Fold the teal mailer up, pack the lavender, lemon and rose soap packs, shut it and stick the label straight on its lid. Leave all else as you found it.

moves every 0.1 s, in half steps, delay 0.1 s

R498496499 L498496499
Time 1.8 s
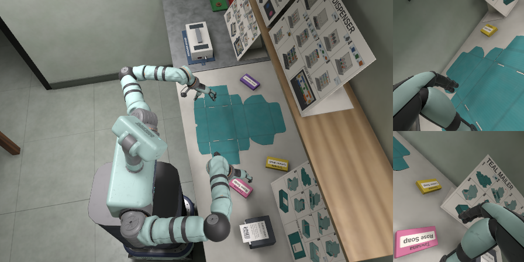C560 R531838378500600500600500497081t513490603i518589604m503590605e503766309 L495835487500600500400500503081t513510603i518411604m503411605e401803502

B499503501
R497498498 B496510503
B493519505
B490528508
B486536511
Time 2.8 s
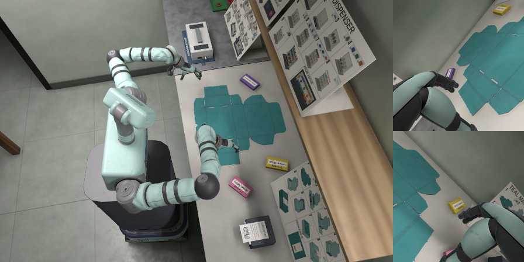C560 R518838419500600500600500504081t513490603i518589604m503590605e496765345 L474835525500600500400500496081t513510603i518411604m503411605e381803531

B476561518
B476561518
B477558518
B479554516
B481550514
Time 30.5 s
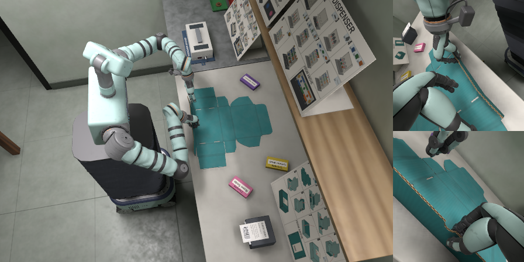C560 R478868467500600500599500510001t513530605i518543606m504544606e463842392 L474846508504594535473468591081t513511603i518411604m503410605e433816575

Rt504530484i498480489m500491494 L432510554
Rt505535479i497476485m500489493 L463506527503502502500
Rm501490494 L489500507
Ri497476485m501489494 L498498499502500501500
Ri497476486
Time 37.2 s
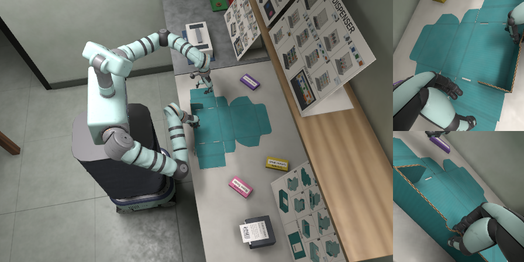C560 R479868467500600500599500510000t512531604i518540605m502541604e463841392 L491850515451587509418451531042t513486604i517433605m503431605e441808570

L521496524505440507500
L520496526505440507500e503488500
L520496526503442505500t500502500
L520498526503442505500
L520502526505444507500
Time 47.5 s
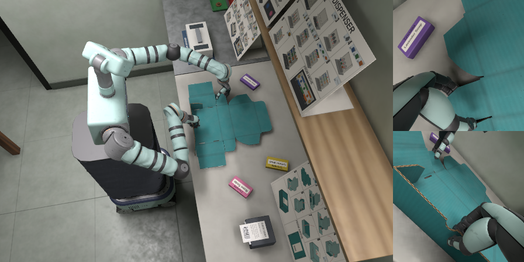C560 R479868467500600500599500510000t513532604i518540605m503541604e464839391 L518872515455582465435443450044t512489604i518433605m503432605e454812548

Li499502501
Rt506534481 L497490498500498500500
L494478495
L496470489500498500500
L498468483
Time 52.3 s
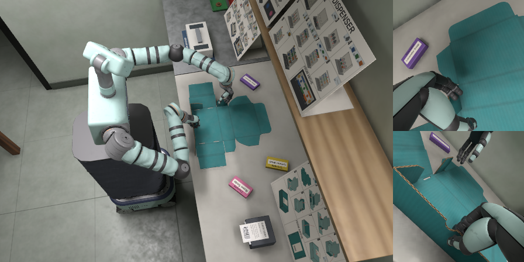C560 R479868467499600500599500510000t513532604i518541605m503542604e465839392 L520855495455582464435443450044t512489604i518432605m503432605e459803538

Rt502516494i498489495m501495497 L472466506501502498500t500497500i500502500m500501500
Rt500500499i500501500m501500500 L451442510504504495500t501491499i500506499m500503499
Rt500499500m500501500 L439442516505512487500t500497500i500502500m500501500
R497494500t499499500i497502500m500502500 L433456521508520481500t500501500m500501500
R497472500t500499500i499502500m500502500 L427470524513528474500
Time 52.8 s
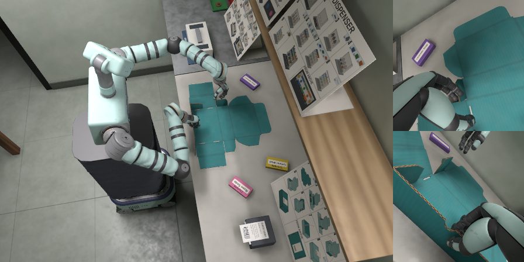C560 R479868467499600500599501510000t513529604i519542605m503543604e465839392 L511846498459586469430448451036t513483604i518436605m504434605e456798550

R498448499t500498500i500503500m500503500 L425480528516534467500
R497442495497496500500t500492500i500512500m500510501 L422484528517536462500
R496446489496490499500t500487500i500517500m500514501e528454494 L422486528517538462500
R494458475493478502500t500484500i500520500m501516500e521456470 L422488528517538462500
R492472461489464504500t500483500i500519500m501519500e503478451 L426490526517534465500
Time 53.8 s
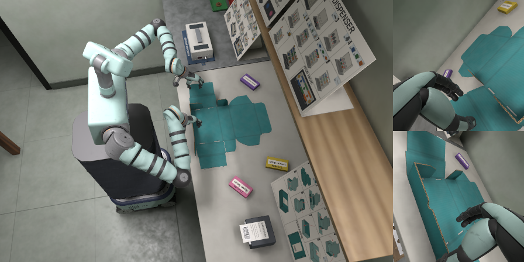C560 R477851452498599486584509554075t512495605i518583606m503582605e466830376 L482840510500600500401500488040t513487604i518435605m504434605e434797578

R488488445482446506500e471496447 L497498495
R488488445483446505500e470498451 L492510468
R488488445485448506500e473492456 L487524439
R490490444484448508500e476488459 L487528426
R492488443482448506500e478484463 L486528423
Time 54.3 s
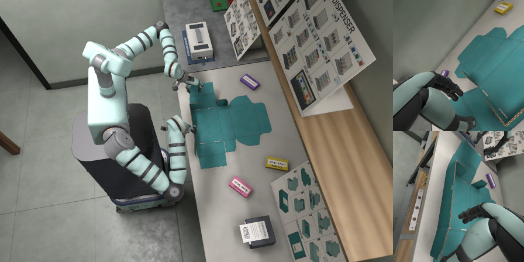C560 R474849436505596471546524586081t512490603i518589604m503590605e458828361 L481843503500600500401500487040t513487604i518435605m504434605e440799573

R489488443483448505500e477482464 L484528424
R487490449483452505500e480482467 L482526425
R491492470489470504500e490488484 L484526426
Re500498497 L485526432
L491514460
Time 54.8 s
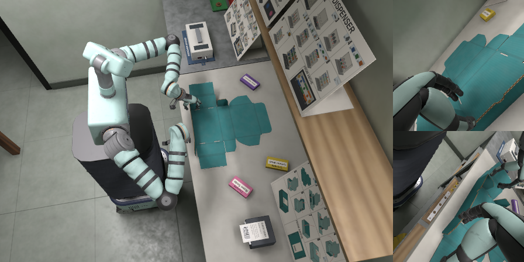C560 R472846422515592463505537593081t512490603i518589604m503590605e452824351 L477851482500600501401500487040t513487604i518435605m504434605e453804553

R499498502 L496502489
hold
hold
hold
hold
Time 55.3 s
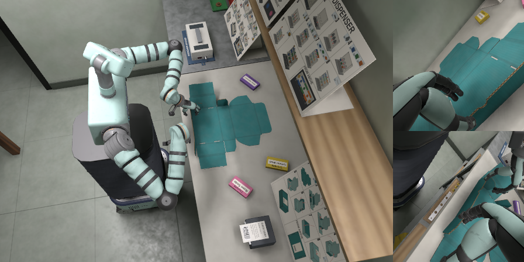C560 R472846422515591462505537593081t512490603i518589604m503590605e453824351 L477854477500600500401500487040t513487604i518435605m504434605e456805548

hold
hold
L499496502
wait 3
R497514500 L497512500t500495500i500505500m500504500
R497530500 L497524500
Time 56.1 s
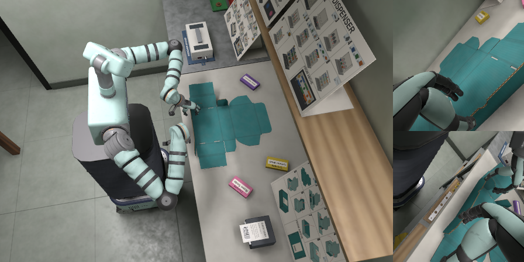C560 R472847422515591462505537593081t512490603i518589604m503590605e453824351 L477854476500600500401500488039t513487604i518435605m504435605e455805548

R497536500 L497528500i500505500m500504500
R497536500 L497528500t500496500i500505500m500504500
R499536502e478540508 L497528500i500505500m500504500
R498536503e477542510 L496528502t500497500i500506500m500504500
R496534502e475538509 L496526502t500497500i500506500m500504500
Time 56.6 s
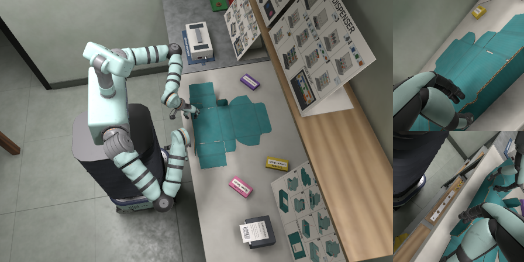C560 R472858422515592463505537593081t513490603i518589604m503590605e447833352 L477863476500600500401500487026t513480604i518443605m504441605e454812548

R497532500 L497524500t500497501i500506500m500504501
R497518500 L497514500t500497500i500506499m500504500
R497504500 Lt500496500i500506500m500505500
L499498502t500495500i500505500m500505500
Lt500495500i500505500m500505500
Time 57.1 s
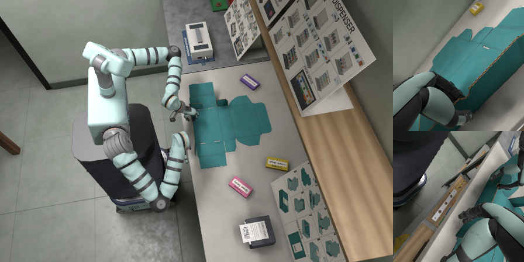C560 R472864422515591462505537593081t513490603i518589604m503590605e443839353 L476867476500600500401500488014t513476604i518452606m504448605e453816548

Lt500495500i500506500m500505500
Lt500495500m500505500
Lt500495500m500505500
Lt500498500i500501500m500505500
Lt501487495i499510496m500503498
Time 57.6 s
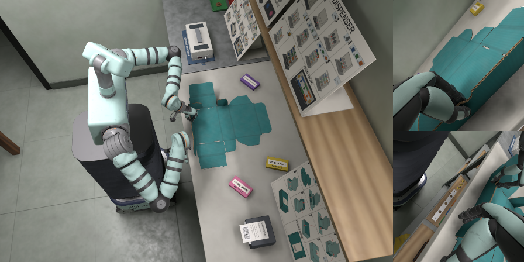C560 R472864422515591462505537593081t513490603i518589604m503590605e443839353 L476867476500600500401500488002t513470605i518457606m504455605e453816548

Lt503474487i498519490m500507495
Lt505465479i497526485m501510493
Li497525485
Li497526485
hold
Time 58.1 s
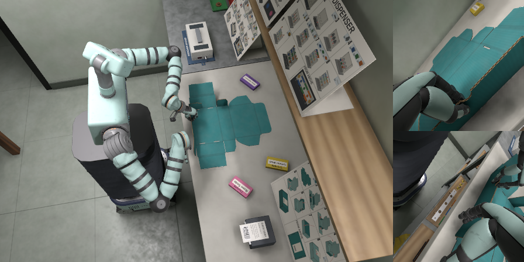C560 R472864422515591462505537593081t513490603i518589604m503590605e443839353 L477867476500600500401500487000t514468604i518458605m507458604e453816548

hold
R498496503
hold
hold
hold
R512498491499500502500 L499500502
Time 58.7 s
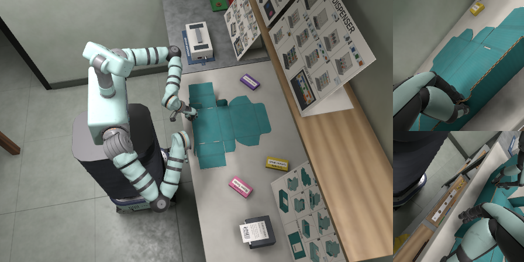C560 R472864422515591462505537593081t513490603i518589604m503590605e443839354 L477867476500600500401500487000t513468604i518459605m507458604e453816548

R527498485499502504500 L500502500
R540496491501502506500 L502504501
R548496497501502508500 L502506501
R549498508501504508500e530500526
R548498520499504507500e536502536 L499506502
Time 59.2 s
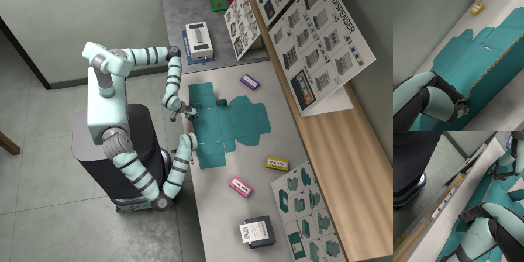C560 R480864420509592462504537593081t513490603i518589604m504590605e446837354 L477867476500600500401500488000t513467604i518459605m507458603e453816548

R541496529499504507500e540498539
R533496539501506508500e538496542
R523496546501504508500e535498546
R515496550499504507500 Lt506467479m497510495
R503496551501504506500
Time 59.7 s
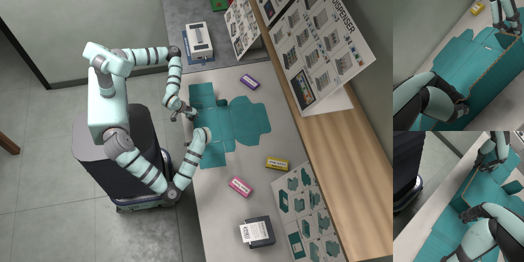C560 R490864429499593462504538593081t513490603i518589604m503589606e456836365 L477867476500600500401500488000t513467604i518458605m507458603e453816548

R490496551501504506500m500501499
R479496547501502506500
R471496541502502507500
R463498534502502507500i500501499
R460496525501502506500e500508513
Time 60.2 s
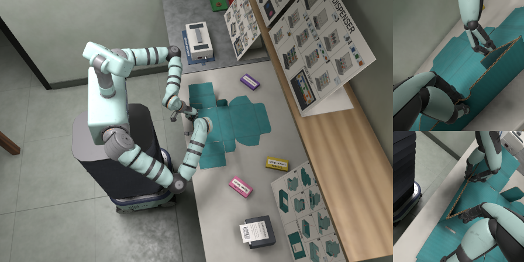C560 R487864442492592463504538592081t512490603i517588605m503590605e462835374 L477867477500600500401500488000t514468604i518459605m507458604e453816548

R475496513i501502499
Ri502504499m500500501 L497506500
R496498502502500501500i503506498
Ri503507498
Ri504507498
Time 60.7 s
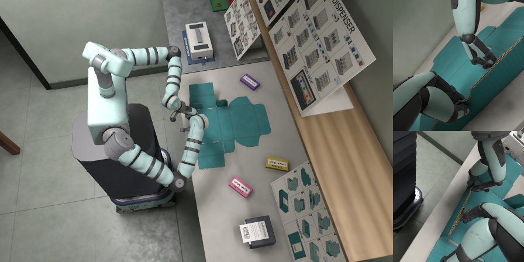C560 R482864445489592463505538593081t513490603i516585605m503590605e462837376 L477868476500600500401500488000t514468604i518460605m507459603e453816548

Ri504508497
Ri505507498
hold
Ri505506498 Lt507465478i497524485
Ri505506498
Ri505506498
hold
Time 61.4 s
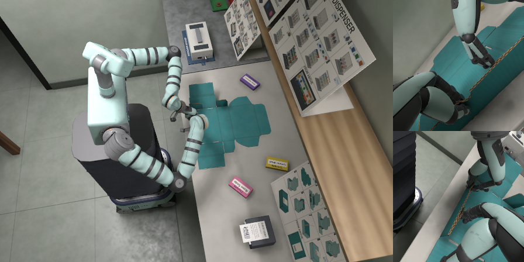C560 R482864445489592463505537593081t512490603i517589604m503590606e462837376 L477868476500600500401500488000t514469604i518460605m507459603e453816548

hold
R499496502
R511494496500498500500i505505498
R521488489500496497500
R523474487i502502499
R519460489500498497500i500499500
R513448490i499498501
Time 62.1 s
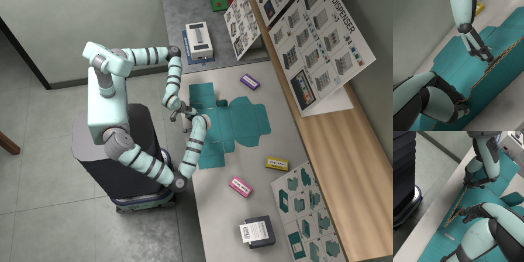C560 R486861443491592463504538593081t512490603i522594602m503590606e463834375 L477868477500600500401500488000t514468604i518460605m507459604e453816548

R506444492500500497500
R502464497i497499501
R501486498
hold
hold
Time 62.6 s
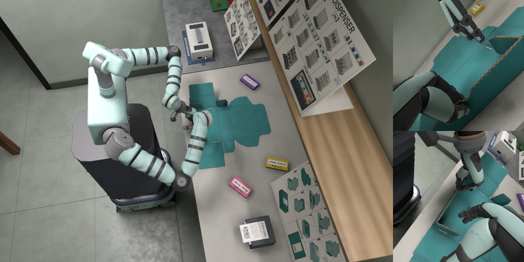C560 R488851442493592463505538592081t512490603i519590604m503590606e467826373 L477868477500600500401500488000t514468604i518460605m507459604e453816548

hold
hold
hold
hold
hold
R511498493498526503500t500509501i500491501m500494499e498500499
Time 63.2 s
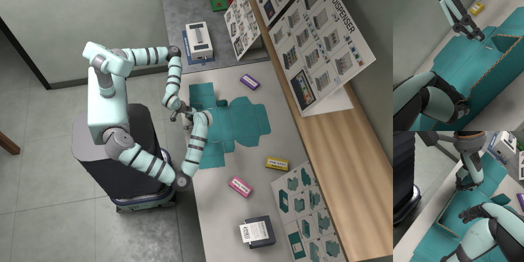C560 R488851442493592463505538592081t513490603i518590604m503590606e467826373 L477868477500600500401500488000t514468604i518460605m507459604e453816548

R522498484495550506500t500515501i500485501m500489499e500492490
R528496481495558506500t500515501i500485501m500488500e501482486
R529496479493560505500t500512500i500487500m500487500e501480486
R529496479493560505500t500505500i500494500m500487500
R526498480493558505500t500505500i500495500m500495500
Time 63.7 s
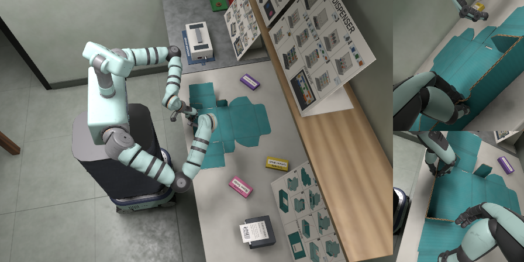C560 R494851437470590467545543578053t513507605i518571605m503575605e467822370 L477868477500600500401500488000t514468604i518460605m507459604e453816548

R526496480493558505500m500495500
R527496478493560505500t500508500i499495500m500499500
R526496480496560505500t500501500i500499500m500498500e502484491 Lt508464478
R524496479496558505500t500507500i500495500m500497500e501486493
R524496479493558505500t500498500i500501500m500499500e502480494
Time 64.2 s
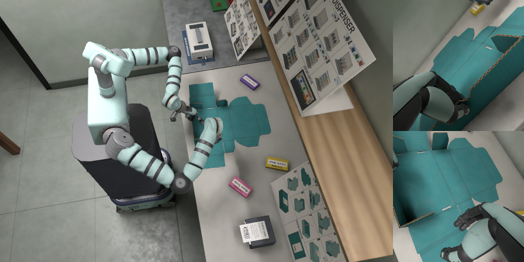C560 R501850432451586486577550539042t513513605i518566605m503569605e467816366 L477868477500600500401500488000t514468604i518460605m507459604e453816548

R524496479493558505500i500502500
R523498477493558505500
R524496479493558505500
R524500479493556505500
R526508477493550505500
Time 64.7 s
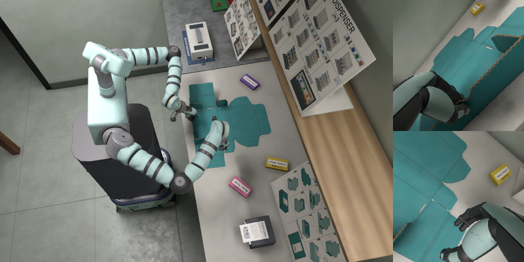C560 R508850427445583511582556489044t513511605i518568605m503568605e468809364 L477868477500600500401500488000t514468604i518460605m507459604e453816548

R527528478496538505500 L497496500
R530548478499524502500 L497486500
R526560480498512499500e497544510 L498478499
R521562483 L497472500
R512554491 L497468500
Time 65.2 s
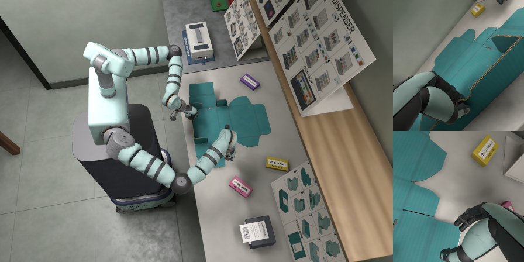C560 R517862421447581523574558467044t513511605i518568605m503568605e468812365 L477865476500600500401500488000t515468604i518459605m507458604e453815548

R505542497 L497468500
R498534499 L496470502t507465478i496524485m498510493
R496528502 L499470502
R488516506 L499480502m499508495
R481502508 Lm501501500
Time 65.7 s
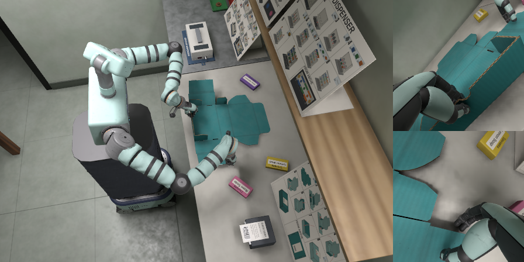C560 R518873420447582523575558467044t513511605i518568605m503568605e467819367 L477857476500600500401500488000t514468604i518459605m502458604e455809548

R478498508
R477496510 L497498500t507466479m499508496
R477496510
R480496510 L497500500t506468480m500507496
R487496507 L497510500
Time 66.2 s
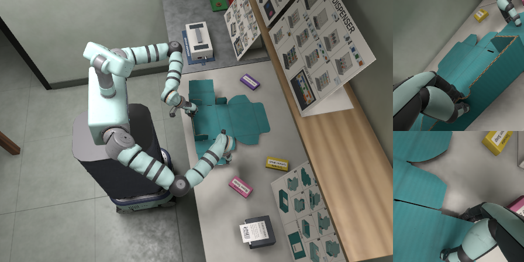C560 R512874422448582523575557467044t513511605i518568605m503568605e465820365 L477857477500600500401500488000t515466603i519457606m503456605e455808548

L497520500
R497496500 L499524502m501506498
R497494500 L499524502
Ri500499500 L497524500
R499494502 L496522499t506468480m501507496
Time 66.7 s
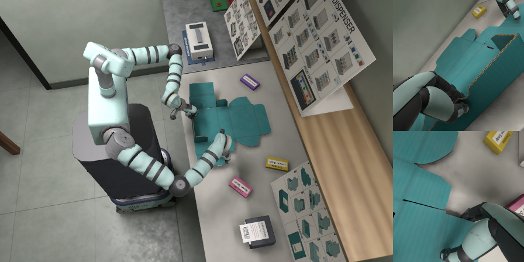C560 R511873423447582523575557467044t513511605i518568605m503568605e465819365 L477863477500600500401500488000t514466603i519457606m503456606e454813548

L497518500
L499512502m500508495
R497494500 L496510502
L496510502
Lm501506497
